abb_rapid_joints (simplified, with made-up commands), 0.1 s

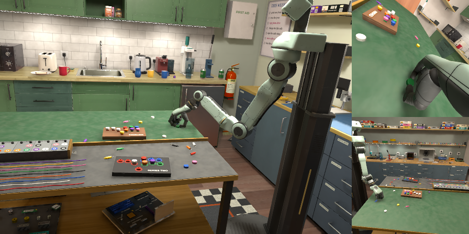R joints 38 17 102 15 -86 -21, 575 -304 -3, 0 0 -100, 97 -24 0, 9, tips 22 36 128, 24 75 130, 8 52 85, -14 49 75. Torso joints 607. Base. Camera 613 1391 630, -1 -95 -31, -100 -1 7
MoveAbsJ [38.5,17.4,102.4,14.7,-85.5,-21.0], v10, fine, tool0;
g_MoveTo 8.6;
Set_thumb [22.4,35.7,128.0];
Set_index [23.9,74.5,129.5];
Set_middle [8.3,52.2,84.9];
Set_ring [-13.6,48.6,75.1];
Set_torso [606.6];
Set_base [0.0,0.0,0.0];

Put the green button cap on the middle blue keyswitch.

MoveAbsJ [38.4,17.4,102.4,14.7,-85.6,-21.0], v10, fine, tool0;
g_MoveTo 0.0;
Set_thumb [23.3,38.7,127.2];
Set_index [24.8,70.5,128.7];
Set_middle [8.3,52.2,80.9];
Set_ring [-13.6,48.6,72.1];
